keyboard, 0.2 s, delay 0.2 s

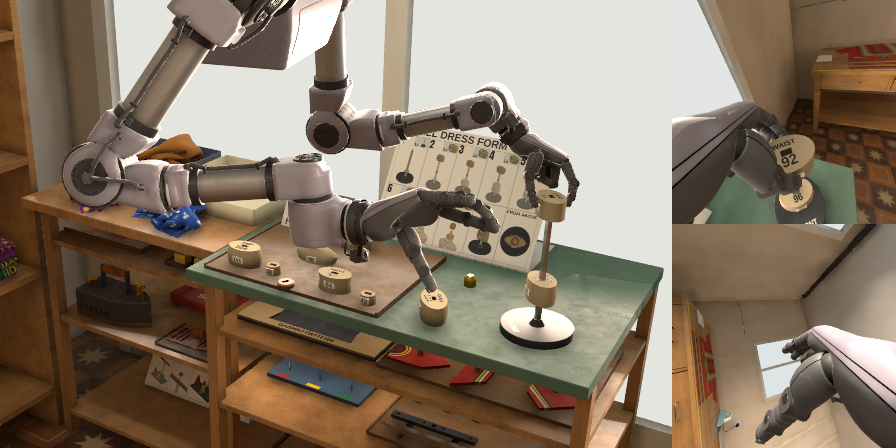R 177 495 1112, 62 32 -72, 69 -65 31, 96, tips 15 -12 123, 26 105 124, 5 106 125, -16 106 122, -40 102 103. L 427 610 1629, 5 90 -43, -99 0 -11, 47, tips 15 -16 124, 23 -78 125, 5 -78 125, -12 -43 56, -28 -40 50. Base. Camera 896, 1 38 93, 100 -2 0

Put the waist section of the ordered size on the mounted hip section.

L> f37 x14
